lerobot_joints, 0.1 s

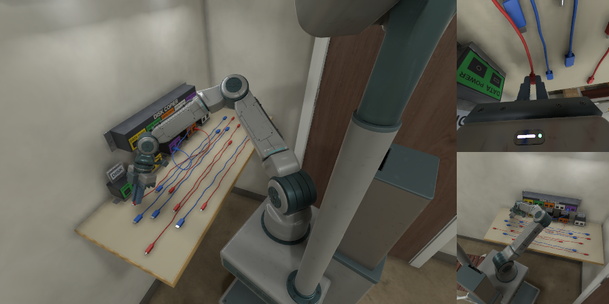R joints 28 58 72 106 -42 40 -38, 528 275 45, -1 50 -86, -100 -3 0, 11. Torso joints 471. Base. Camera -93 442 676, 52 -58 -62, -77 -64 -4
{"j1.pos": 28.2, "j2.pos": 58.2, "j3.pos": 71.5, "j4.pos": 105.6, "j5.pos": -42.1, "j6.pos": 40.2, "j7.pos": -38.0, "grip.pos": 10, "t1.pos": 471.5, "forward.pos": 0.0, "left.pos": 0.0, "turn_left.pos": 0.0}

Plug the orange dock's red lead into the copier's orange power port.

{"j1.pos": 36.2, "j2.pos": 50.3, "j3.pos": 75.5, "j4.pos": 114.4, "j5.pos": -40.1, "j6.pos": 36.0, "j7.pos": -29.7, "grip.pos": 0, "t1.pos": 471.1, "forward.pos": 0.0, "left.pos": 0.0, "turn_left.pos": 0.0}
